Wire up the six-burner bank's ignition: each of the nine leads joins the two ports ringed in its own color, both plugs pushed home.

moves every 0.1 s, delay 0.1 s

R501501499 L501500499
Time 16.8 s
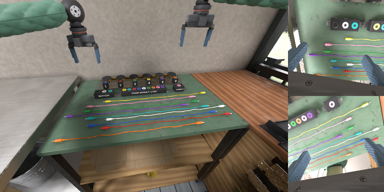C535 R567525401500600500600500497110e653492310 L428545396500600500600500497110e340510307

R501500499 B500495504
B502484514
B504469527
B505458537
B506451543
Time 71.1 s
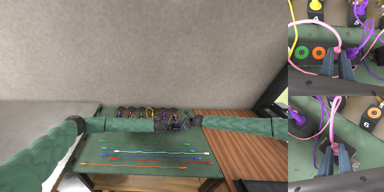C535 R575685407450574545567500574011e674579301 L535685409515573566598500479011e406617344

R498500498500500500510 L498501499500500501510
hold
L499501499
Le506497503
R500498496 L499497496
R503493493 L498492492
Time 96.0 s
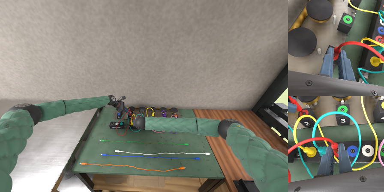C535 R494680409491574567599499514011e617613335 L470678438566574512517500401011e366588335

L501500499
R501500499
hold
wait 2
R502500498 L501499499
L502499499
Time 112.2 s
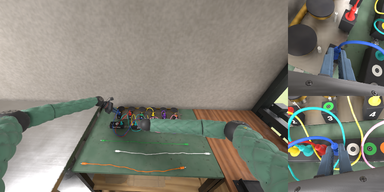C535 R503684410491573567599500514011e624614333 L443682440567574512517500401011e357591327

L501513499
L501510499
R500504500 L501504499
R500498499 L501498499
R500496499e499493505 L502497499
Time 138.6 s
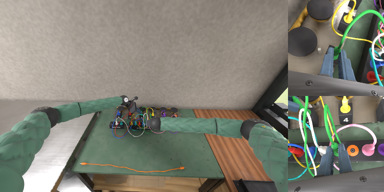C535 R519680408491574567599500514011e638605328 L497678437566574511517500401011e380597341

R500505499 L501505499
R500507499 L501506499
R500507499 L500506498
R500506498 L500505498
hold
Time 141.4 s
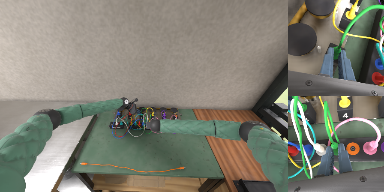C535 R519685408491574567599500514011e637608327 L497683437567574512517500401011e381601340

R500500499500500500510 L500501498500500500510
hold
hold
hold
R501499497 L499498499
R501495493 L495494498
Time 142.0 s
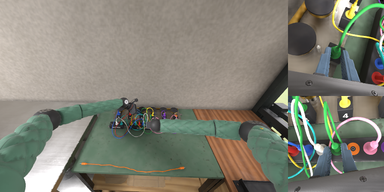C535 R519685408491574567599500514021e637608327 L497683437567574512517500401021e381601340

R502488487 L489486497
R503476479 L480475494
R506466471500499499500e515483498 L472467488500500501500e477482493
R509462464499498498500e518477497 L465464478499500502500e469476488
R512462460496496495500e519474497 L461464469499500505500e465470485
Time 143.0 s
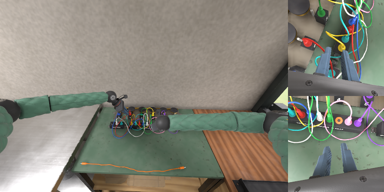C535 R529660380497586552593484533021e651587326 L468660415546589509515503401021e353574328

R517500470481482478500 L469500456497502527500
R516501469481482479500 L470501455497503526500
R516502470481483479500 L470502455497503526500e507482508
R516503471481483479500 L471503455498502527500e509483510
R516504472482483479500 L472504457498502526500e511489511
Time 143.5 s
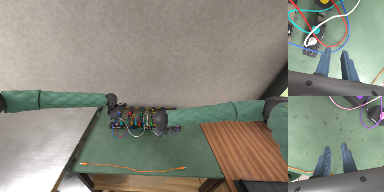C535 R537659364520595523566469569021e646574333 L451660391500600504509504400021e349561327

R516506471481482479500 L472506456497502527500e513492513
R516507473482483479500 L473506457497502526500e515496514
R516508473482483479500 L473507456497503526500e516497515
R515509472482483479500e462483524 L472509455497502526500e517501516
R515510471482483480500e459480525 L472510454498502526500e519506515
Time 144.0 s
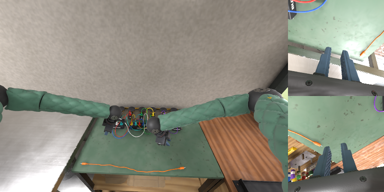C535 R546662349552585504528479594021e634570342 L435663368455589501503503400021e354557331

R516512471484485482500e466494518 L470512451498502524500e515509511
R517518468488489486500 L469517447498502518500e505515503
R517522469493493491500 L471522450499501511500e496517495
R515529474 L475528458e492517491
R511534481 L482533469
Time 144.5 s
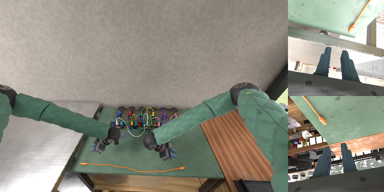C535 R554670333574567500501499600021e620569349 L418670342427568501499501400021e356562332

R507535489 L490534482
R502530496 L497529493
R501522499 L500521498
R501515499 L501514499
R501508499 L501507499500500500500
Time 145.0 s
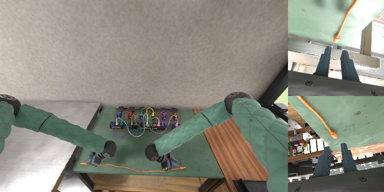C535 R557686328574567500500499600021e618581348 L413686333426567500500500400021e355572331

R501504498 L501503499
hold
hold
L501501499
hold
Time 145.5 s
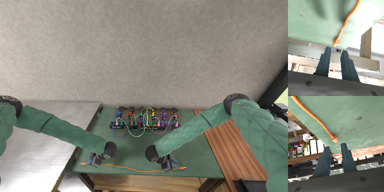C535 R557688328574567500500499600021e618582348 L413688333426567500500500400021e356574331

L501500499
hold
R501501499
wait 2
R504502498499499500500 L498501499
R507503497499498500500 L494502499500501500500
R511504496500495500500 L487504499500503500500e495493497
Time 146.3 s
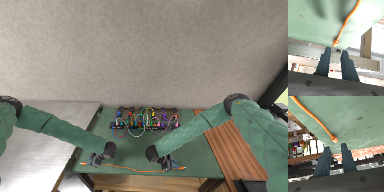C535 R558689328574567500500500600021e619582348 L412688333426567500500500400021e356574331

R515507496501493500500 L482507499500504501500e493495495
R517512498501493500500 L482512499500503500500e487505487
R517515500500495500500 L484515499500502500500e485513483
R512514500 L490513500e492511490
R506512500 L495511500
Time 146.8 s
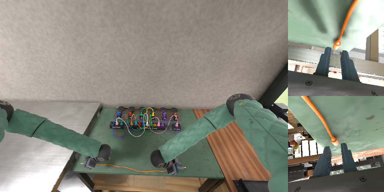C535 R565693327574567508489500599021e622581347 L404693334426567504494500400021e349575325

R504508500 L498507500
R503504499 L500504499
hold
hold
R500501499
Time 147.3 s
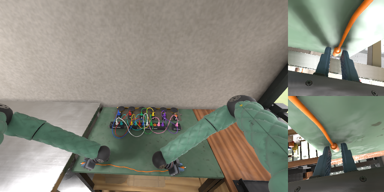C535 R567696327574567508489500599021e622583346 L402697334426567504494500400021e349577324

hold
R501501499500500500479 L501500499500500500479
hold
hold
hold
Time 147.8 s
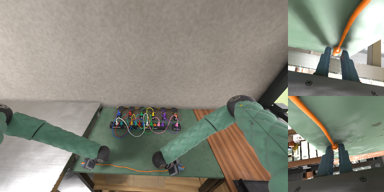C535 R567697328574567508489500599011e622583346 L402696334426567504494500400018e349577324

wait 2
R500500499 L501499499
R500495499 L502494499
R500488500 L506488500
R499480501e502482503 L517481500
R499475503500500501500e504477503 L530475501
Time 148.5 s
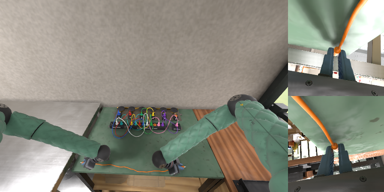C535 R567694328574567508489500599011e623581346 L403694334426567504494500400011e349576324

R500476505500500502500 L545475503502499499500
R502480505500501504500 L557479504503497496500e530503526
R503483505501502509500 L562484503505494493500e531505525
R504486506501502513500 L563486502508491490500e528508520
R505488504501502516500 L565488501511488486500e522512514
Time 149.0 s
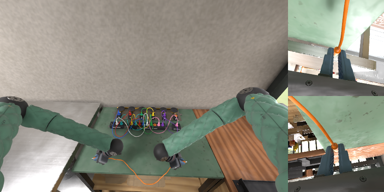C535 R567682330569572507491499600011e630571344 L428682336430571504499505400011e361577334

R507489503502503519500 L565489500513487483500e519512511
R508489504502504521500 L565489501514486482500e518513510
R509489506502504521500 L565490502514485481500e521514510
R510489509502504522500 L566491506514485481500e523514511
R510488512501504522500 L565491509514486481500e526514511
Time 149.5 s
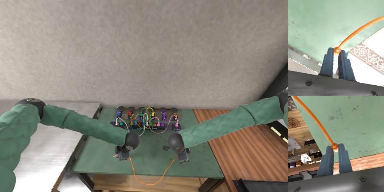C535 R570675334540592507498494600011e656561326 L463675337453588508529524407011e372585341

R509487517501503522500e548502442 L564490515514485481500
R509487522502503521500e542508443 L561491521514485481500
R510486532502504522500e532500452 L558491531515485481500
R508485541502504522500e522494465 L553492539515485480500
R506484550502504522500e513496477 L545494548515485480500
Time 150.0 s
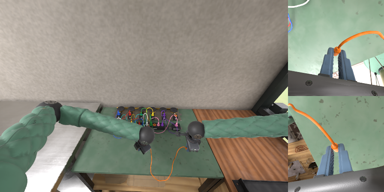C535 R575668346500600507508493599011e679560297 L497669347480595523562530427011e385593347

R504485556502504521500e506498489 L537495554515486481500
R503486559502504521500e501501498 L531495555515486482500
R503487560502504520500e497506505 L525496554515486482500
R503488562502504521500e493513511 L520496554515486482500
R501490562502503520500e489516518 L516497550514487482500
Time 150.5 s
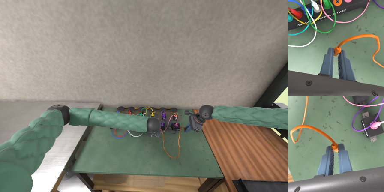C535 R578659376462592512518495598011e683560290 L518666375503589546587520456011e392600347

R501492562501503517500e484520525 L513497546513488484500
R500493562501503514500e480525529 L509499541511490487500
R500496562501502511500e475522535 L506499536508493491500
R499499562501501507500e470520540 L504501531505496494500
R498502560501501503500e465519544 L501503525503498497500
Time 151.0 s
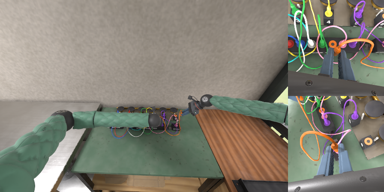C535 R580655412437576516524500597011e676569301 L526664399513576564597502477011e394607345

R498510556e461521545 L499507520
R498528535500500500500e466526534 L499517511
R497544512e474530521 L499525503
R497545499e480529514 L499526499
R498535497e483523511 L499522498
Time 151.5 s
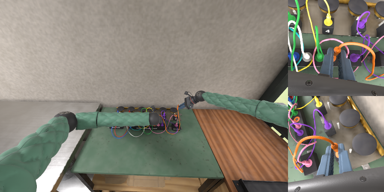C535 R581663434434574517524500597011e663579315 L527670408514574566598500479011e397610344

R497524497 L499517498
R497515498 L499512500
R498510498 L498509500
R498505499 L498505499
hold
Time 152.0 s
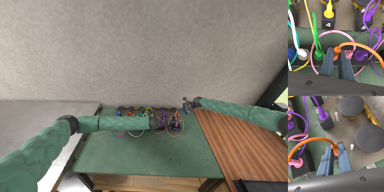C535 R580677434434574517524500597011e659586316 L527679408514574566598500479011e398614342

R499501499 L499501498
hold
hold
hold
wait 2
R497498499 L498500500
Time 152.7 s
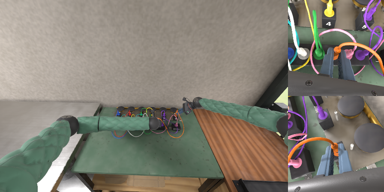C535 R580678434434574517524500597011e659586316 L527680408514574566598500479011e398615342

L497500500
hold
hold
hold
R500501498 L501502499
R500503498 L501504499
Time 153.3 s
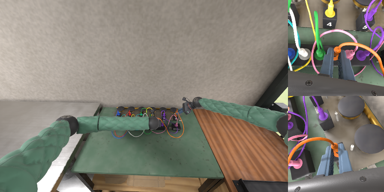C535 R580678434434574517524500597011e659586317 L526680408514574566598500479011e398614342

R499504498 L500505499
R499505498 L499505499
R499506499 L499506499
R499506499 L499506499
R499505499 L499505499
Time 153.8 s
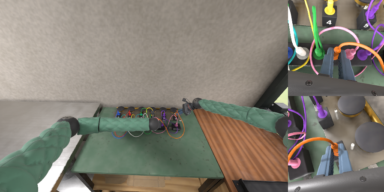C535 R580680434434574517524500597011e659588316 L526683408514574566598500479011e399616342

hold
hold
hold
R499505498 L500507499
R499509498 L500511499
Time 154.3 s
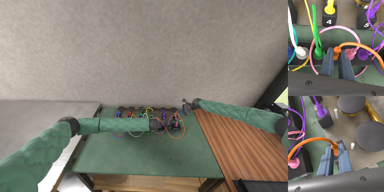C535 R580681435434574517524500597011e658589317 L527683409514574566598500479011e399617342

R499512498 L500513499
R499514498e488508509 L500516499e506503501
R499512499
R499510498
R499504498 L500505499
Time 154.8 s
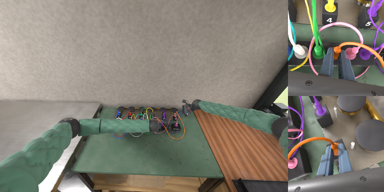C535 R580683436433573517524499597011e657591319 L527686410514572567598500479011e400618343

R499498498 L500499499
R499497498 L500497499
hold
R499499498 L500499498
R499501498 L500501498
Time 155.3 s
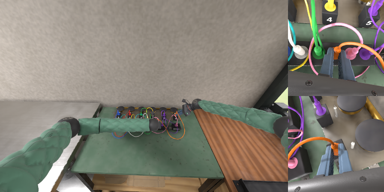C535 R580683434434574516524500597011e658589317 L526685408513574565598501479011e399617341

hold
hold
R499501498500500499512 L500502499500500500512
hold
hold
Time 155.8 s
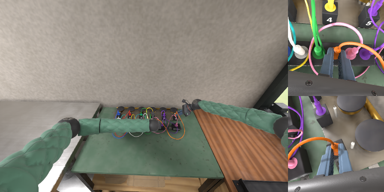C535 R580683434435574517525499597011e658589317 L527686408513574566598501479011e400617341

L499501499
R500499499 L498499498
R503494498 L498495494
R507488497 L497489490
R515478494e505490499 L495478483e493490503
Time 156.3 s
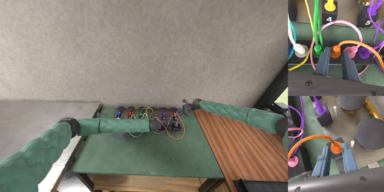C535 R581682434435574517524499597023e658589316 L526684407514574566598501479023e399617341

R521468491e510484494 L492467477e489485504
R527457487e516481488 L490456472e485483503
R529453483e519479484 L487450470e482480503
R531452479e521479479 L483450469e480478502
R532452475e522479475 L479450469e477478500
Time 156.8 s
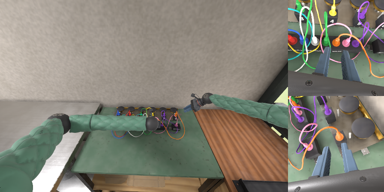C535 R595661428435574517525499597023e670577307 L521662393514574566598500479023e390610341

R530458471e521482473 L476457471e476480497
R528465469e519485473 L474463474e477481496
R522475473 L477474479
R515484480499499501500 L483484486
R508492488 L489492493
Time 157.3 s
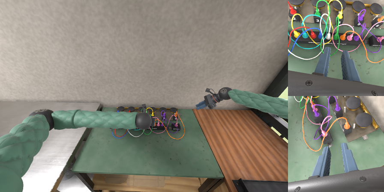C535 R609642415435574517525499597023e683566289 L510643381514574566598500479023e376600339

R504497493 L493497496
R501499497 L497499498
R500499498
hold
hold
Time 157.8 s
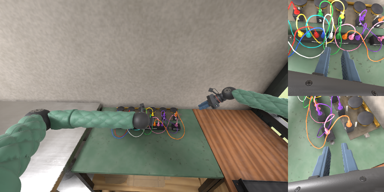C535 R612640411434574516524500597023e685566285 L507640379514574566598501479023e374599338

hold
hold
hold
hold
hold
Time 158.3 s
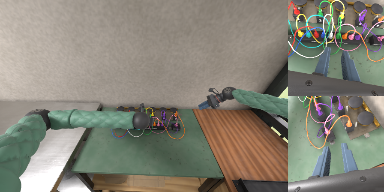C535 R612640411434574516524500597023e685566285 L507640379514574566598501479023e374599338

hold
hold
hold
hold
hold
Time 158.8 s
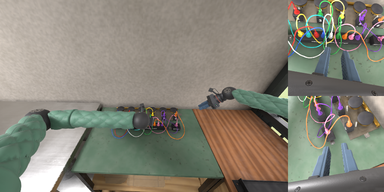C535 R612640411434574516524500597023e685566285 L507640379514574566598501479023e374599338

done
